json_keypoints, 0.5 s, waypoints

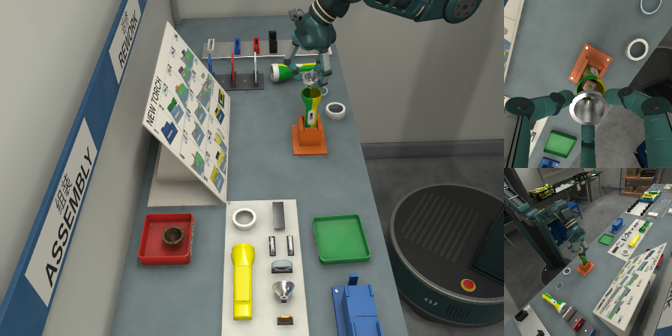R 449 415 212, 0 0 -100, -82 -57 0, 45, tips 0 -29 152, 28 16 152, -27 16 152. Base. Camera -23 1256 878, 44 -55 -72, -80 -60 -3
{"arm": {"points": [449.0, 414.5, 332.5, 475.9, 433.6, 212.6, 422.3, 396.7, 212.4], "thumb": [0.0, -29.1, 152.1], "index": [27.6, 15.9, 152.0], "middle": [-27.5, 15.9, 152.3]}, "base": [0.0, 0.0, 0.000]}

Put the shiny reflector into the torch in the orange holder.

{"arm": {"points": [447.3, 413.5, 320.5, 468.5, 428.4, 200.5, 426.4, 399.4, 200.4], "thumb": [0.0, -24.6, 151.0], "index": [21.2, 12.3, 149.8], "middle": [-20.3, 12.3, 149.9]}, "base": [-0.1, 0.0, -0.002]}
